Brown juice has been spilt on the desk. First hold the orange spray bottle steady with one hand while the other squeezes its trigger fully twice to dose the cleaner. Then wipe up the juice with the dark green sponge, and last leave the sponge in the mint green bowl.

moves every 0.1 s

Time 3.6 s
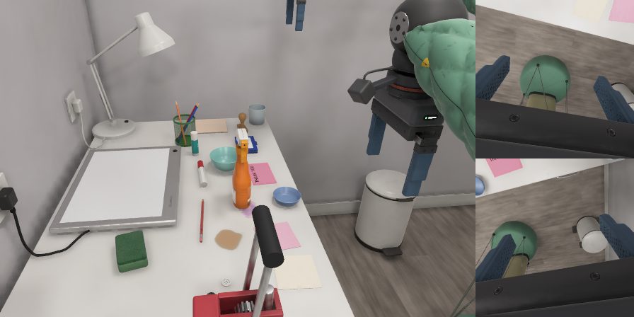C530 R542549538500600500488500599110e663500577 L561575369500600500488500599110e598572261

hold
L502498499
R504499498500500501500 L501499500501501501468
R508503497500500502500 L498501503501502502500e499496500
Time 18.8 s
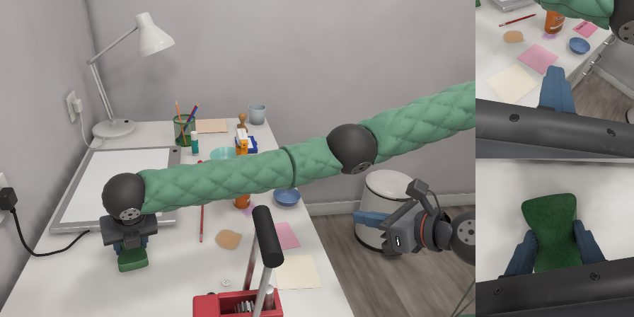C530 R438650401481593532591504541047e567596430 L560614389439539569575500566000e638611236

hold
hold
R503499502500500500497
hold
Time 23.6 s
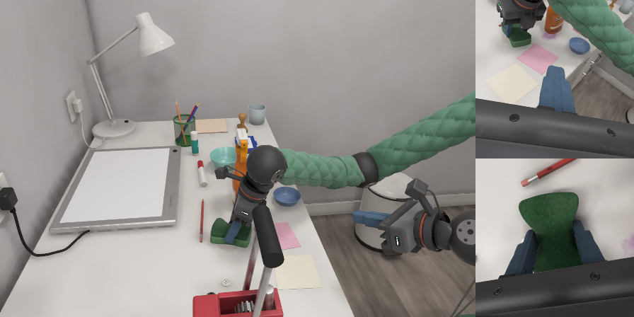C530 R496652415463593501513504599046e603650492 L560615390439539569575500566000e638612236

R510501474
R509501473
R509502473
R510501473
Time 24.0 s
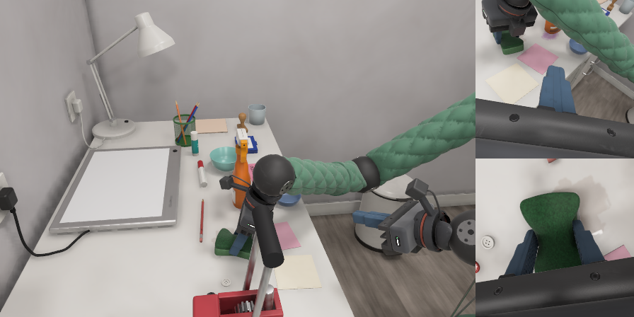C530 R499652406463593501513504599046e601650487 L560615389439539569575500566000e638612236

R510501474
R508501479
R505502485
R503502492
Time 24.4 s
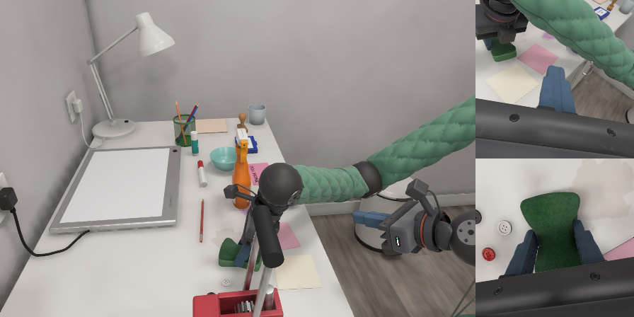C530 R501652397463593501513504599046e600651481 L560615389439539569575500566000e638612236

hold
hold
R502496500
R502489500
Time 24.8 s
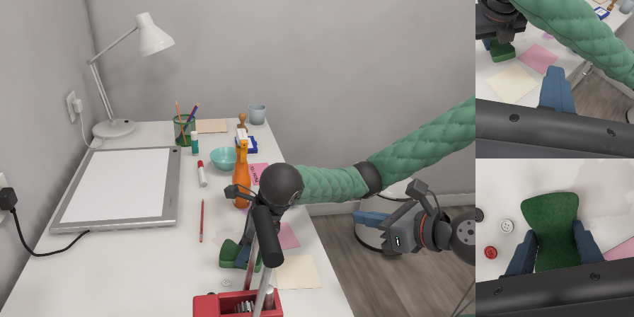C530 R502651397463593501513504599045e600651480 L560615389439539569575500566000e638612236

R503479504
R506471510500500501500
R511470522500500504500
R517474533501501505500e506497529
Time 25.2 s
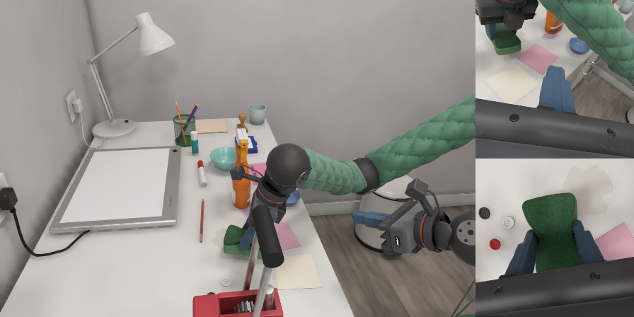C530 R505641402460592501513504599045e599650483 L560615389439539569575500566000e637612236

R523481542501501506500
R526485547502501506500
R529488550502501507500
R528487551502501507500
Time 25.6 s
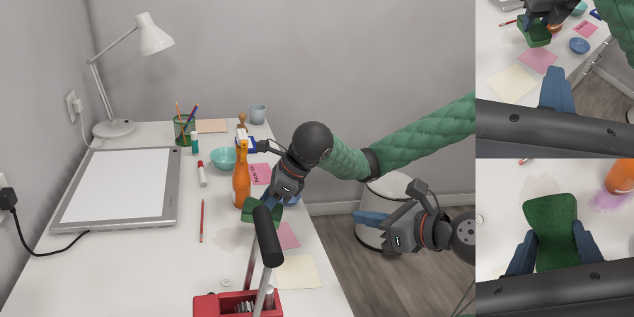C530 R515634421451587504514503599045e607651501 L560614389439539569575500566000e638611236

R528488551502500507500
R526488552502501507500
R523489553502501507500e532493551
R517489554502501507500
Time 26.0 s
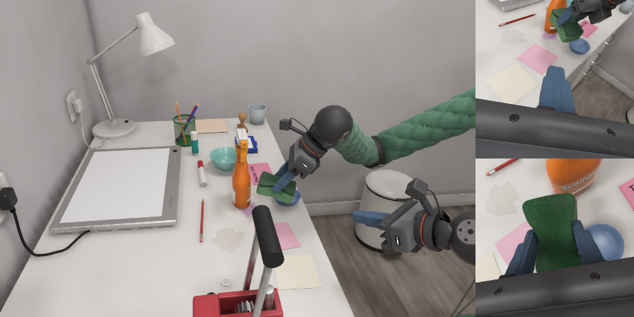C530 R525630443443582507515502599045e621650522 L560614390439539569575500566000e638611236

R509490555502501507500
R501491556502501507500
R490493554501501507500
R481494553502501507500
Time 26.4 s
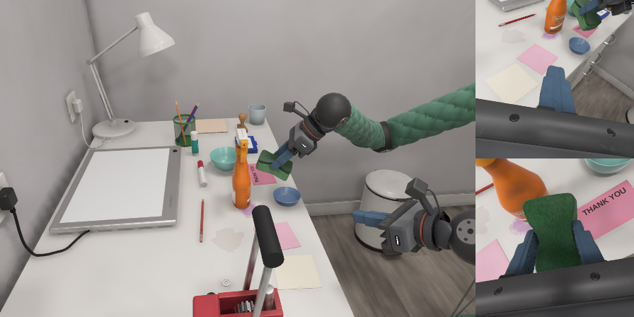C530 R524627465435576509516502599045e634644540 L560615390439539569575500566000e638611236

R472495551502501508500
R467496548502501508500e511485522
R463497545502500508500
R461497542502500507500
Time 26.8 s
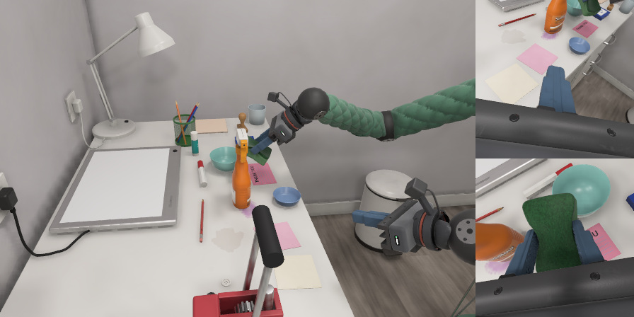C530 R509626485428568511516501599045e640638551 L560615390439539569575500566000e638612236

R458498541502501507500
R459499538502501508500
R462503534502501507500
R469509527501501506500
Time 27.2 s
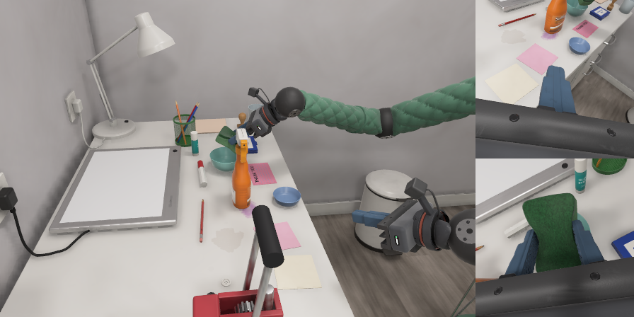C530 R493628500422561514517500599045e639636552 L560615390439539569575500566000e638611236

R479518517501500504500
R489525509501500503500
R496525502
R499522500
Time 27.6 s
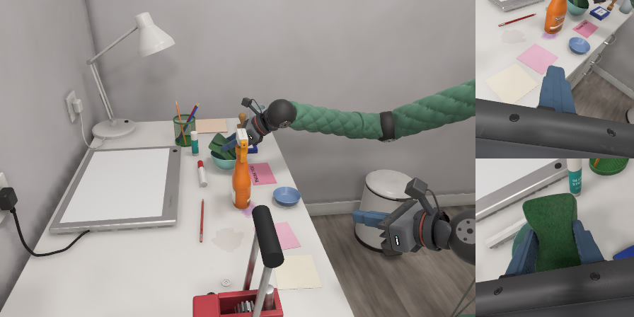C530 R488638504420558514517500598045e641638551 L560615390439539569575500566000e638611236

R501514499
R502508499e500502498
R501503499
hold
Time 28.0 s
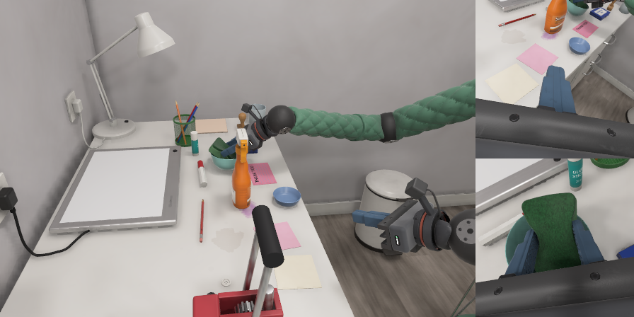C530 R488641504420558514517500598045e642639550 L560615390439539569575500566000e638611236

hold
hold
hold
R501498500500500500528
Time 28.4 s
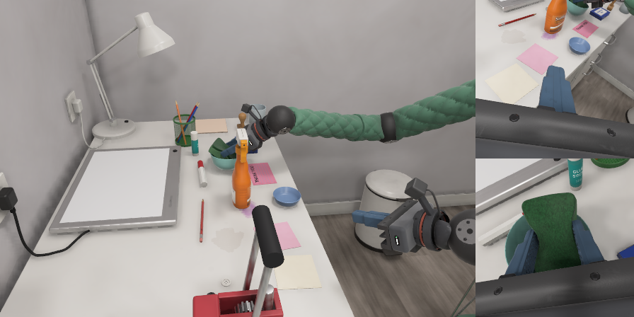C530 R488641504420558514517500598045e642640550 L560615390439539569575500566000e638611236

hold
hold
hold
R502498499
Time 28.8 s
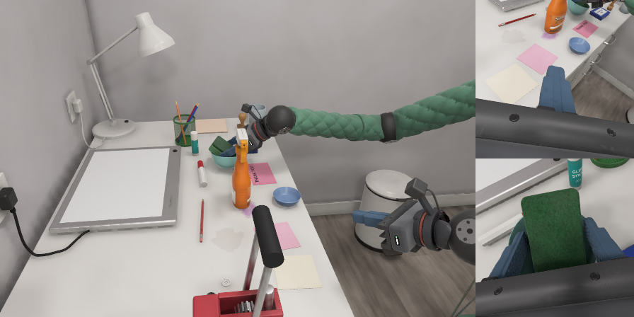C530 R488641504420558514517500598073e642639550 L560615390439539569575500566000e638611236

R504495498
R507492498
R512485498
R516477497
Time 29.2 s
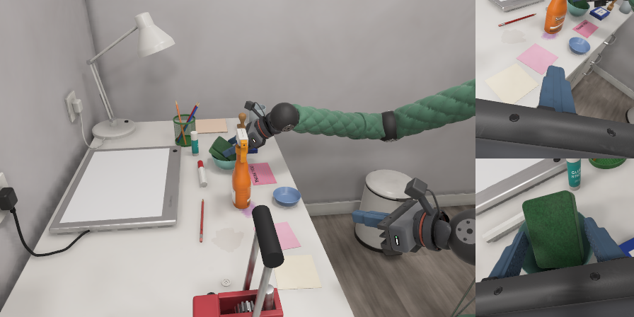C530 R490639504420558514517500598073e643639552 L560615390439539569575500566000e638611236

R517467496
R516461496
R513457497
R509459498
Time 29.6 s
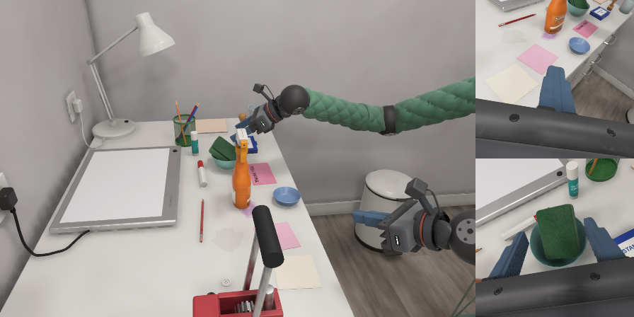C530 R497622503420558514517500598073e643634555 L560615390439539569575500566000e638611236

R506468498
R504478499
R503489499
R502495500
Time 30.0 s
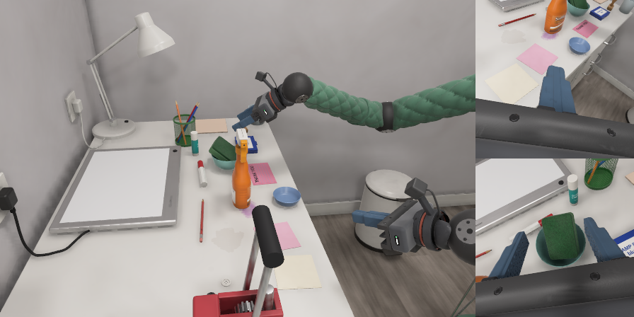C530 R498615502420558514517500598073e641631556 L560615390439539569575500566000e638611236

hold
hold
hold
hold
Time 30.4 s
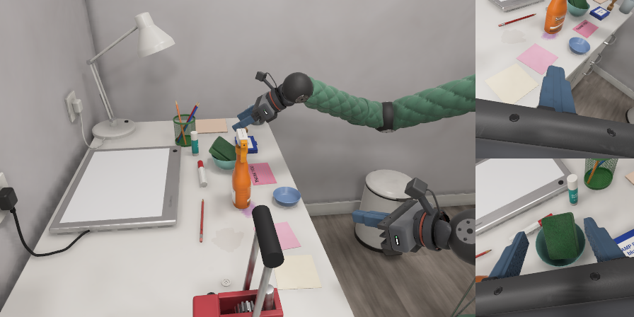C530 R498615503420558514517500598073e641631556 L560615390439539569575500566000e638611236

hold
hold
hold
hold
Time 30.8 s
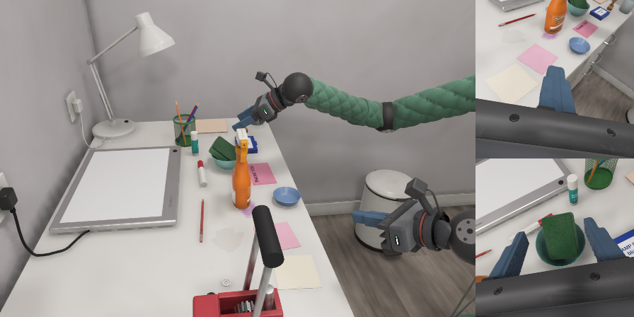C530 R498615503420558514517500598073e641631556 L560615390439539569575500566000e638611236

hold
hold
hold
hold
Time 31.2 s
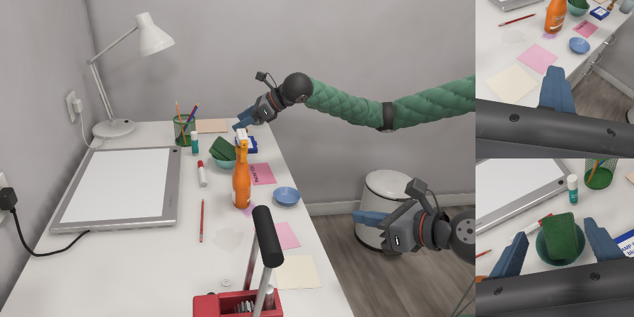C530 R498615503420558514517500598073e641631556 L560615390439539569575500566000e638611236

hold
hold
hold
hold
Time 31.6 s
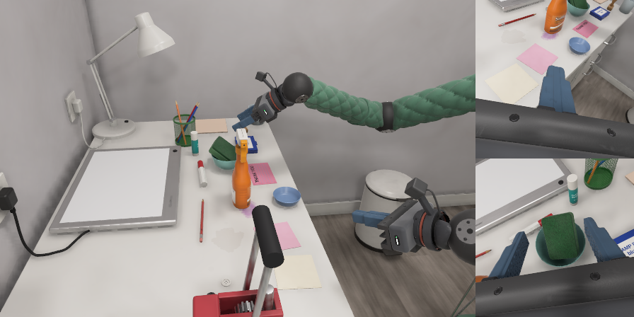C530 R498615503420558514517500598073e641631556 L560615390439539569575500566000e638611236

done
